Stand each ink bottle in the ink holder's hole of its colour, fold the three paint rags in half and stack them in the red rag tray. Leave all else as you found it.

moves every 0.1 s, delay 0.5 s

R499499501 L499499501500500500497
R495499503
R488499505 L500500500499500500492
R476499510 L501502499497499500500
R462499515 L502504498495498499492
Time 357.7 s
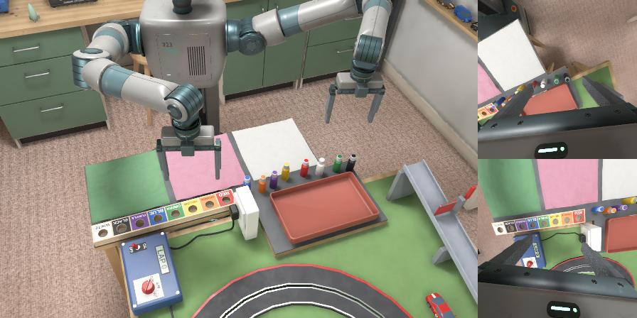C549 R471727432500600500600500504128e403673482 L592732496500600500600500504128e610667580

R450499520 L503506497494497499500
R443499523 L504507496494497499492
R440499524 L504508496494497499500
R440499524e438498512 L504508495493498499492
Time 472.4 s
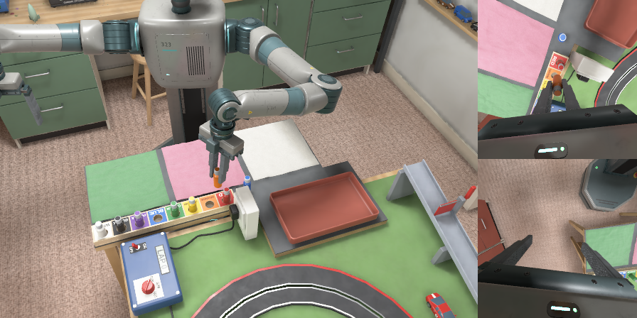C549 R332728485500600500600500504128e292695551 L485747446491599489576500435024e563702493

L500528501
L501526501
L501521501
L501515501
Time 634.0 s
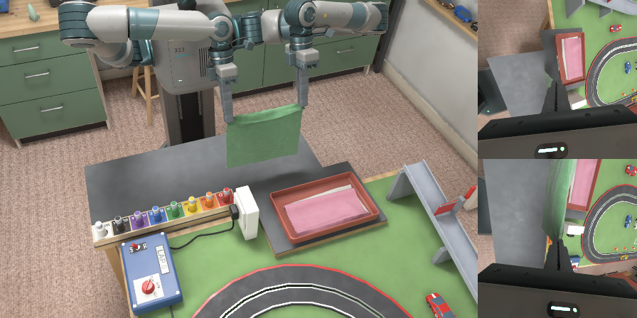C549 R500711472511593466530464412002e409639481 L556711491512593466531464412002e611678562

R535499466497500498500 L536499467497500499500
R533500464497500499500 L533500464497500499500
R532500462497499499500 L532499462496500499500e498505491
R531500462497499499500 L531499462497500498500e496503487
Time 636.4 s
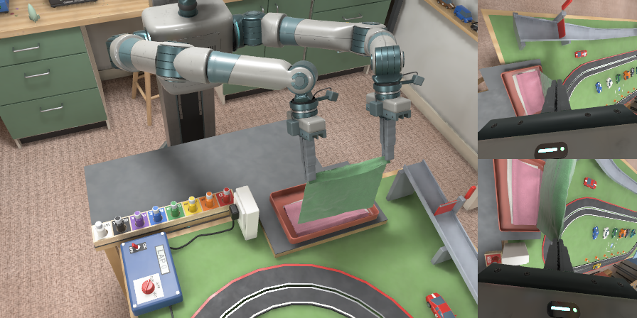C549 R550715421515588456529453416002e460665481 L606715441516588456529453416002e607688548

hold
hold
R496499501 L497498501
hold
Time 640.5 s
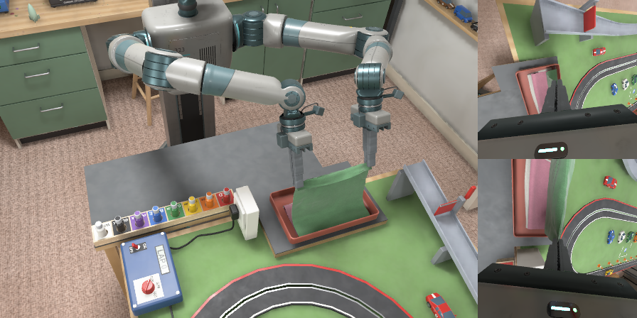C549 R546738434514590460530457415002e452667475 L601738454514590460530457415002e615700560

R494512514 L495512513502500500500
R494512515 L495512513
R494513514501500501500 L495513513
R494513515501500501500 L495513513501500501500
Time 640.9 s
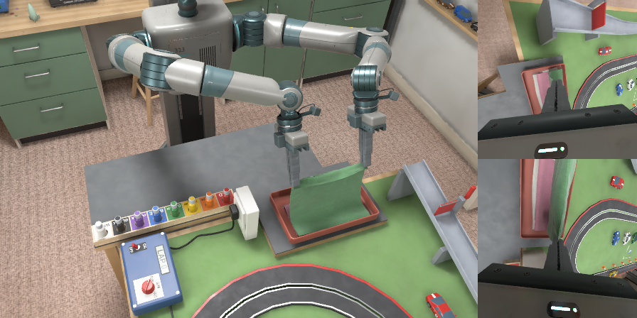C549 R544742438514591461530459414002e450667474 L600742458513591461530458414002e616703564

R494514514502500501500 L495513513501500501500
R495514514 L495513513
R495513512 L495513512502500500500
R495511511501500500500 L495511510
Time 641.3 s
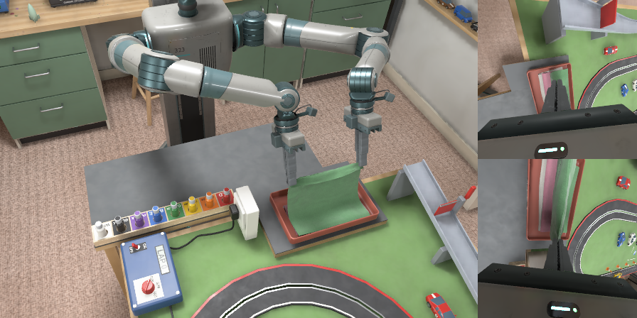C549 R542747443514592462530460413002e449667473 L599747462513592462530460414002e617704566

R496508508 L496508508
R497506505 L497505506
R498503503
hold
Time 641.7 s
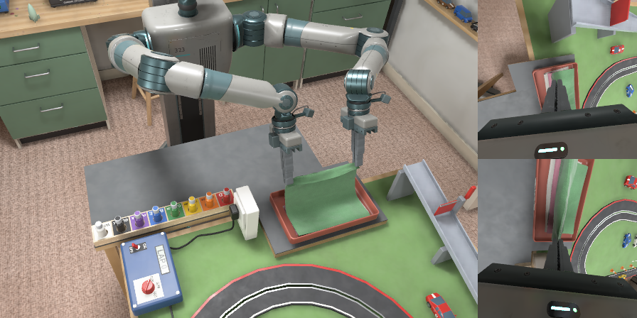C549 R541751447513592464530462413002e449669472 L597751467513592463531461413002e619707569

hold
hold
R499500498 L499500498
R500501495 L500501495e499500496
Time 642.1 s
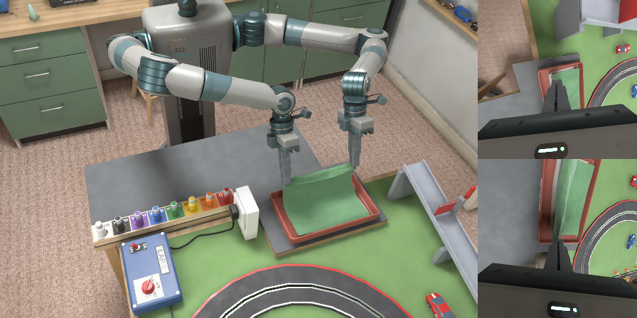C549 R540754449513593465530462412002e449669472 L596754469513593464531462413002e619708570

R502503490 L502504490e498499493
R503504487 L503505487500501500500
R504505485 L504506485
R504506485 L504506484
R505507484 L504506484
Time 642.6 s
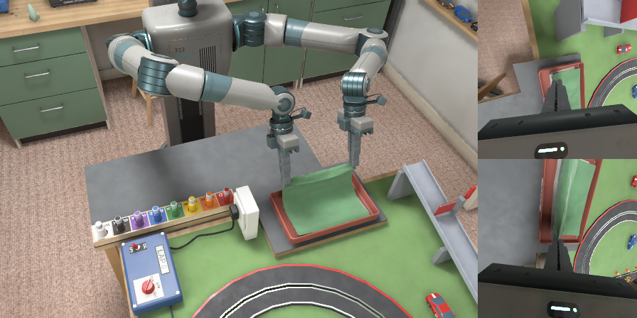C549 R540755449513593465530463412002e449670472 L596755469513593464531462413002e619708570

R504507484 L504507485
R504507485 L503507485
R504508485 L504508485
R504508486499500500500 L504508486
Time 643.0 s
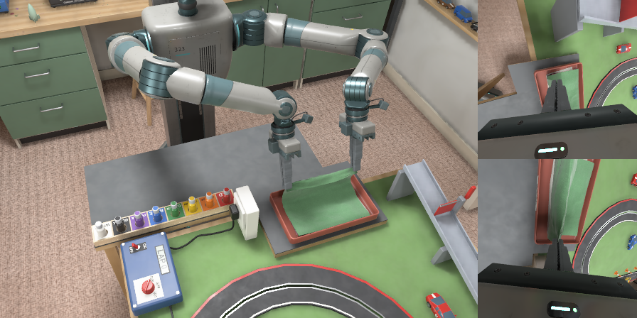C549 R542757445512593465530463412002e451672471 L598757464512593465530463412002e618708567

R504509486 L504509486
R504510486 L504510486
R504511487 L504510486
R503511487 L504511487
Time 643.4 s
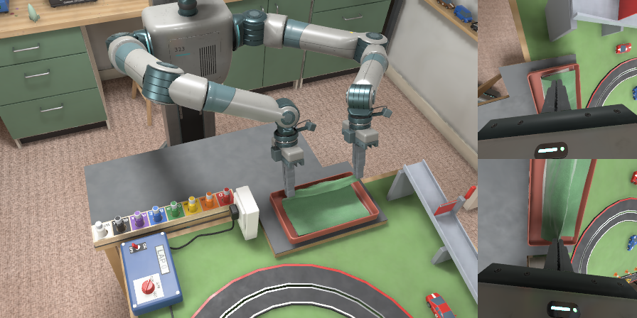C549 R543759440512593465530463412002e452676471 L599760459512593465530463412002e617709563

R503512488 L503511488
R503512488 L502512489
R503512488 L503512489
R502512490 L502512490
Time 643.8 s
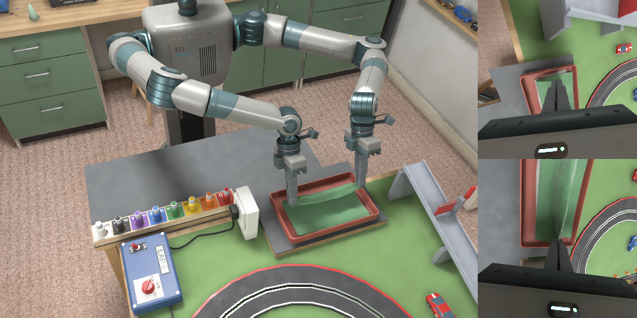C549 R545763435512593464530462412002e455680470 L601763454512593465530463412002e615711559

R502511492 L502510492
R501508494 L501508494
R500505497 L501505496
hold
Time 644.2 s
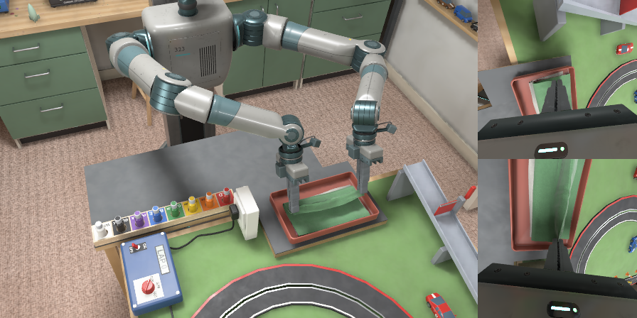C549 R547767431512593464530462412002e457685470 L603767450512593465530463412002e614713556

hold
R499499500
L498498501
hold
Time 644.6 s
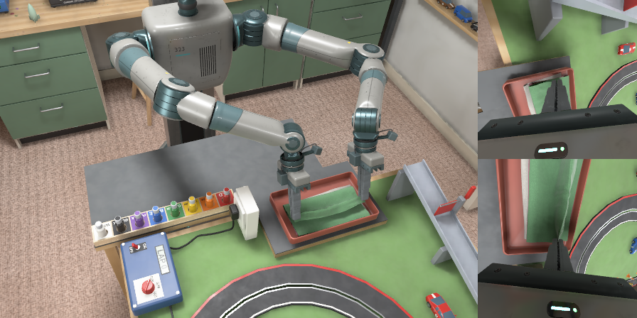C549 R548771428512593464530462413002e458688470 L604771447512593465530463412002e613714555

hold
hold
R499498501500500500513 L499498501500500500513
hold
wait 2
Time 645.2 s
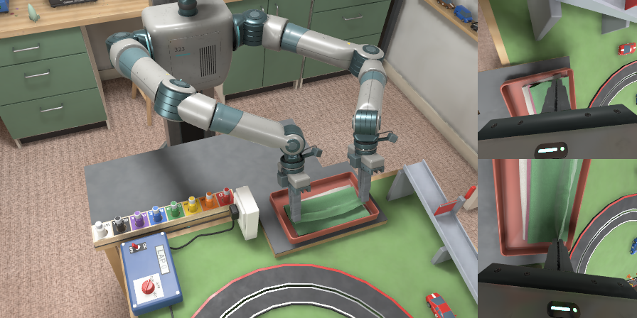C549 R548771427512593464530462413002e458689470 L604772447512593464530462412002e613714554

R498499501500500500513 L499499500500500500513
hold
R498499501500500500505 L499498500500500500505
R499496500 L499496501
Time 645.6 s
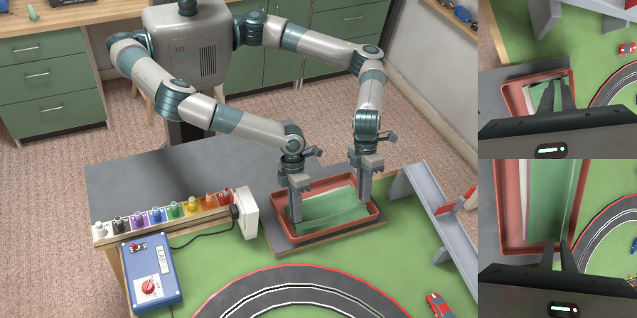C549 R548771427512593464530462413015e458689470 L604771447512593465530463412015e613714554

R499492501 L499492501
R499484501 L498485501
R498477501 L498477501
R497469502e501495501 L498468502e499485497
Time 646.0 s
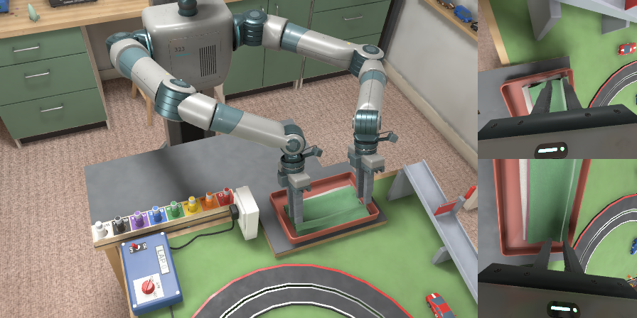C549 R548771427512593464531462413033e458689470 L604772447512593465530463412033e613714554

R497464504e499484505 L497463504
R497463506e499481506 L497462506
R497466506e500479507 L497466506
R497477505 L498476505
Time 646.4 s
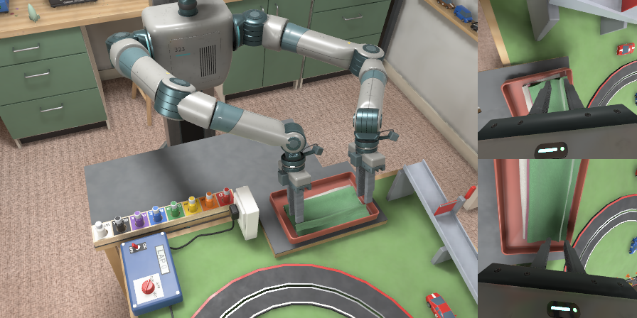C549 R548768427512593464530462412033e458687470 L604768447512593465530463412033e613713554

R498488503
hold
hold
hold
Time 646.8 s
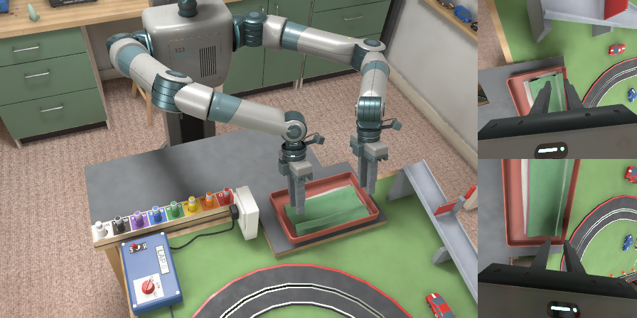C549 R547756429512593464531462413033e457680472 L603757448512593464530462412033e613707555

hold
R500501501500500500497 L498501500500500500497
R502504500501500500500 L497504498
R504509499502500500494 L495508496501500500492
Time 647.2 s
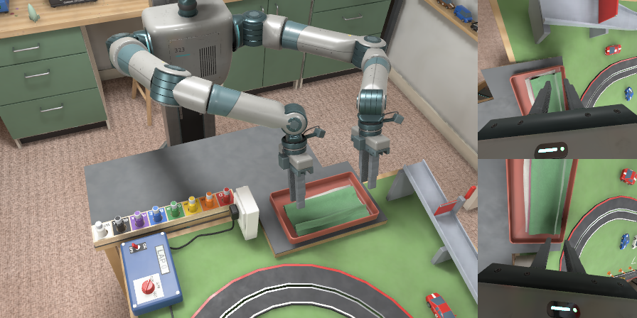C549 R547754429512593464531462412033e456678472 L603754449512593465530463412033e613706555

R506512499502500500487 L493511495502500500487
R507514499502500500500 L492513494
R507514499502500500494 L492514494502500501494
R508514499502500500500 L493514494502500501500
R508514499502500500496 L493514494503500501496
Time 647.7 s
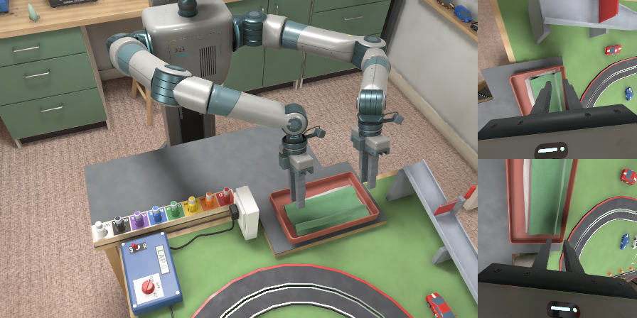C549 R548754429512593465531463412024e458680473 L603755448512593465530463412024e613706554

R508514499502500501500 L492513494
R507514499502500501495 L492513493502500500495
R507514499 L493514494502499500500
R506515499501500500500 L495515495
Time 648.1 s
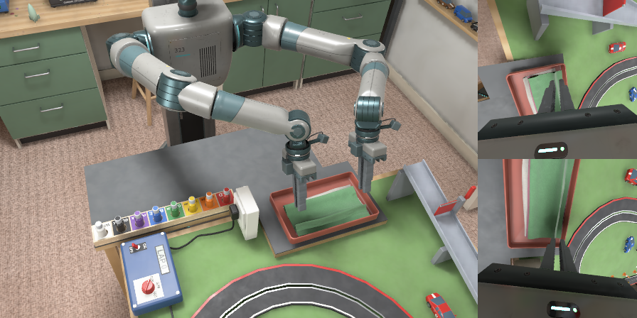C549 R550759429511594467531466411011e461684473 L601759446511594467530465411011e611708551

R504515498 L496515496
R502516498 L498515496
R501516497 L499515497
R500516497 L499515497
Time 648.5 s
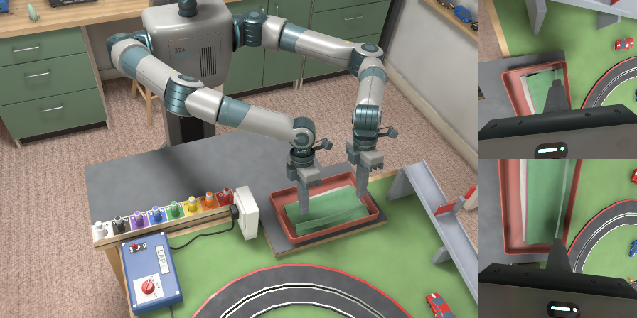C549 R554764428510595470531468410000e466690475 L599764444510595469531468410000e609710547

R500515496 L500515496
R500513497 L500513495
R500510497 L500511495
R500508497 L500508497
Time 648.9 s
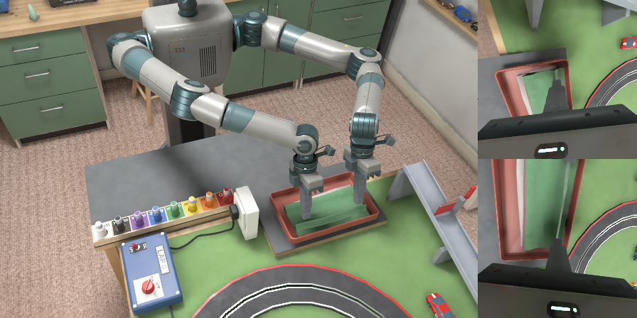C549 R555769427510595471531469410000e468694476 L598769442511595471531469410000e608712545

R500506498 L500506499
R499504499 L499503500
L499501500
hold
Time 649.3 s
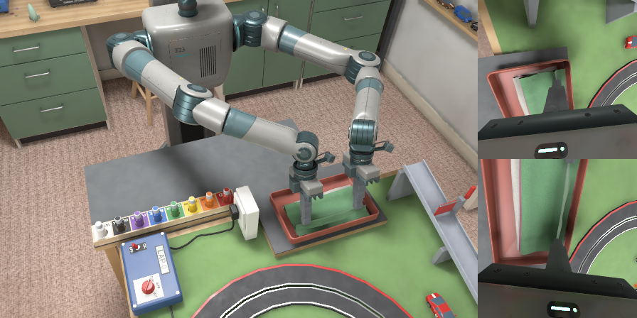C549 R556775426510595471531469410000e470698476 L598775440510595471531469410000e607715544

hold
R499499500
R499499499
R500499498
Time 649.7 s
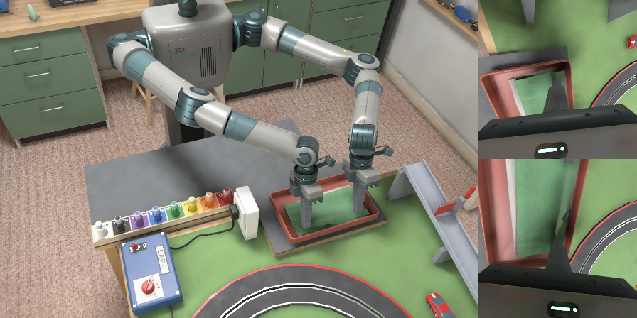C549 R556777425510595471531469410000e471700477 L599777440510595471531469410000e607716543

R500498497
R500498497
R500498497
R500499497
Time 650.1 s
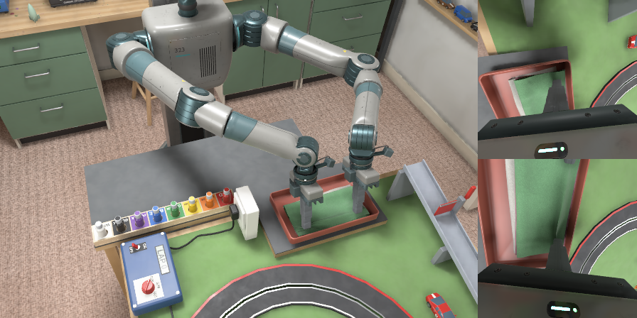C549 R556777424510595471531469410000e471701477 L599777440510595471531469410000e607716543

R499499497
hold
R498498500500500500500
hold
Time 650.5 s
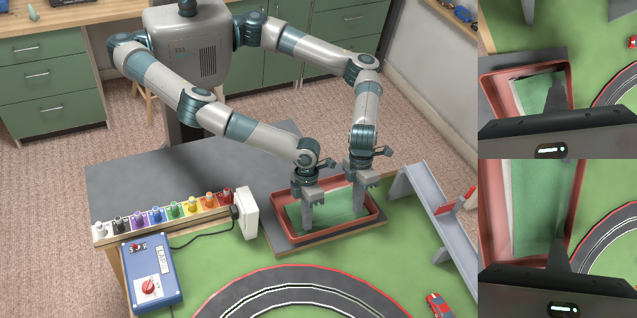C549 R557777423510595471531469410000e472702478 L599777440510595471531469410000e607716543

hold
R498499501
hold
R498498501 L499498501
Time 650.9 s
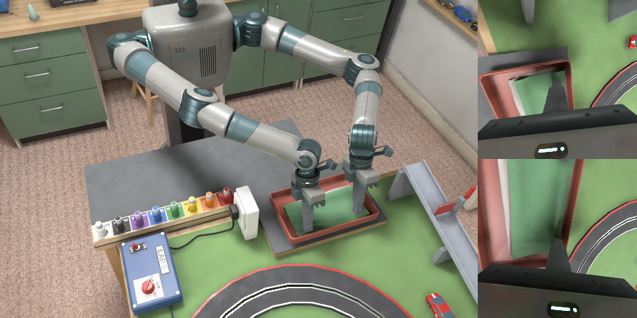C549 R557777422510595471531469410000e473703479 L599777440510595471531469410000e607716543

R498496502 L499496501
R497492504 L499492501
R496487505 L499486501
R494482506500500500510 L499482503501501500510
R491479507 L500478505e500489500
R490477507500500500512 L501477506500500500510e502487502
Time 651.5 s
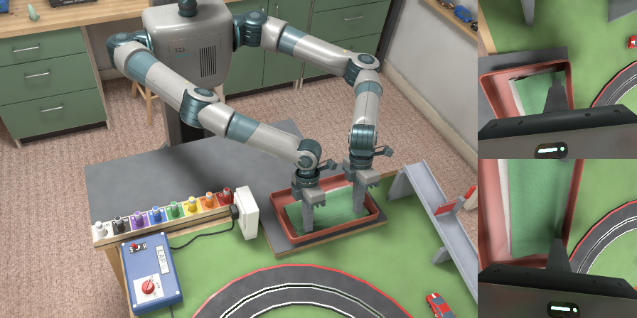C549 R557777422510595471531469410000e474703479 L599777440510595471531469410000e607716543

R489476507 L503475508500500500500
R488476507500500500510 L502476508500500500510
R489475507 L503476509
R488475506500500500510 L503476508500500500511
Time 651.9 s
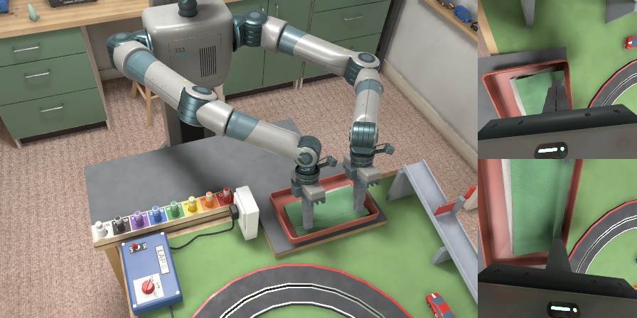C549 R557773423510595471531469410010e471698477 L599773440510595471531469410010e607714544

R488476506 L503476509
R489477506500500500508 L502476508500500500507
R490479506 L501478508
R492483505501500500503 L501482507500500500503
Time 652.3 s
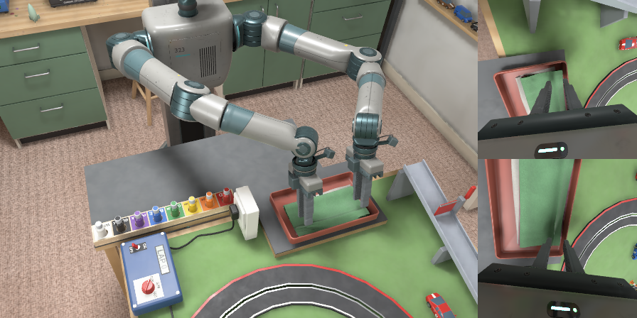C549 R553766425510595470531469410030e466691475 L600766442510595471531469410030e608709546

R493487504 L501487505
R495492502 L500491503
R497495502500500500500
hold
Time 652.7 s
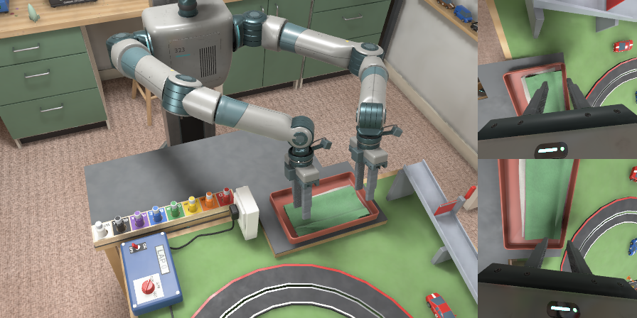C549 R550759427510595470531469410048e462685473 L601758445510595471531469410048e609706548

hold
hold
R497496504500500500504 L498496504500500500504
R495492507500500500517 L497492508501500500517
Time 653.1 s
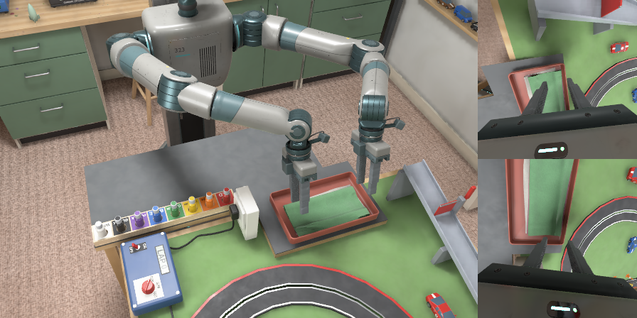C549 R548755428510595471531469410051e460683473 L602755446510595471531469410051e610705548

R492485514501500500500 L495485515
R490479521501500500518 L492478522501500500518
R486474529502500500500 L489473529502500500500
R484471534502500501509e484473502 L487470535502500501509
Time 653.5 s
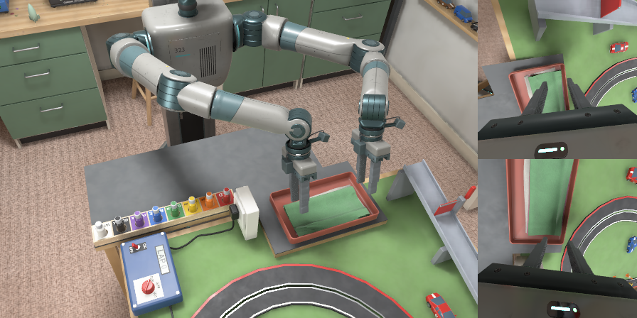C549 R548754428510595471531469410054e460683473 L602754446510595471531469410053e610705549

R481472538503500501500e482472502 L485471539503500501500
R479474540503500501507 L483474542503500501507
R477478542503500501500 L482478543503500501500e508489522
R475481543503500501508 L481481544503500501508
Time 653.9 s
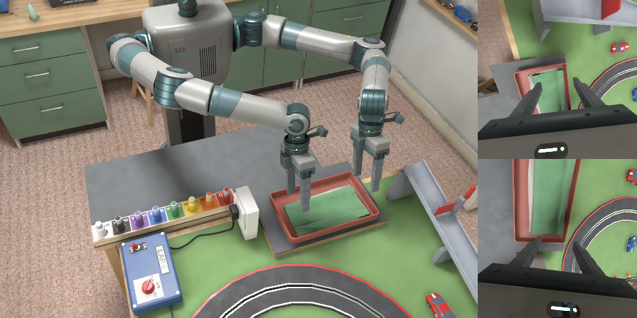C549 R546750432510595472531470410086e456677472 L600750451510595472531470410086e612703552

R475483544503500501500 L481483545503500501500
R475484544503500501507 L481484546503500501507
R475485544503500501500 L481484546503500501500
R475485543503500501506 L481485546503500501506
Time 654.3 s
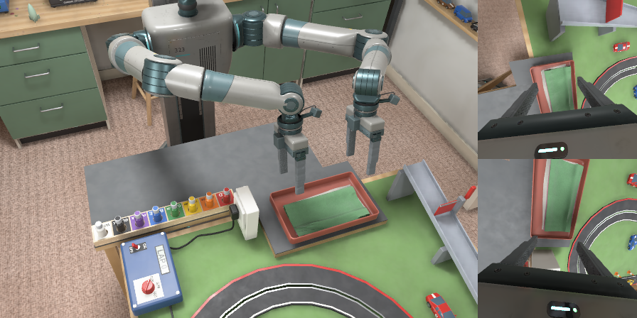C549 R541741444509596474532472409102e449667473 L596741464509596474531473409102e615699560

R476486541e485481506 L481486544503500501500
R478487539503500501503e487482506 L482487540503500501504
R481488534e491485506 L485488534
R484490527 L488490528
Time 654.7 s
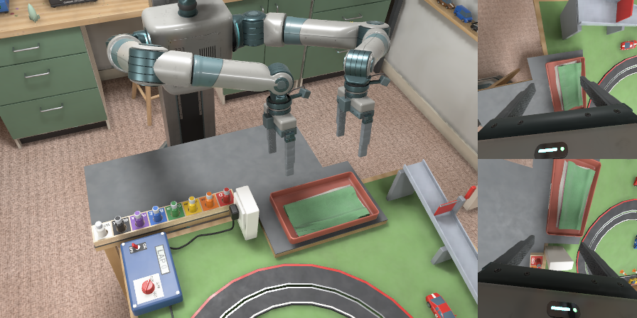C549 R533736458509597476532475409117e441659474 L590736478508597476532475409117e617697568

R488493519 L491493520
R492496512501500501500 L494495513501500501500
R495497507 L496497507
hold
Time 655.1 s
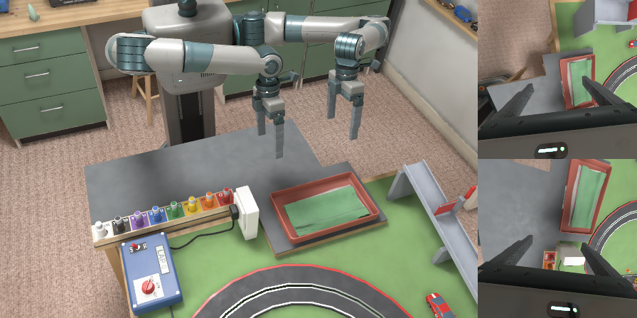C549 R525732472508597479532477408126e436653476 L584731492508597479532477408127e619695575

R499499502
R499499501
hold
hold
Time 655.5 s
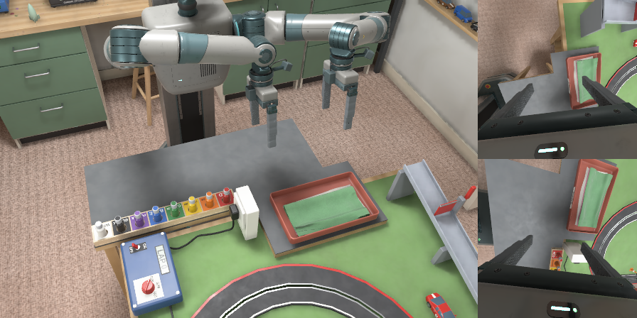C549 R522730477507598480532478408126e434651476 L581730498507598480532478408127e619695577

hold
hold
hold
hold
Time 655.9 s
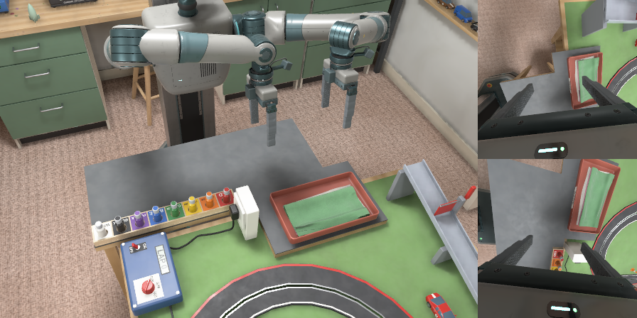C549 R522729478507598480532479408126e434651476 L581729499507598480532479408127e619695578

hold
hold
hold
hold
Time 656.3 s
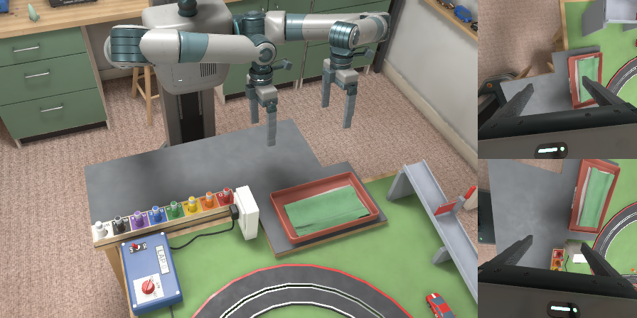C549 R522729478507598480532479408126e434651476 L581729499507598480532479408127e619695578

done
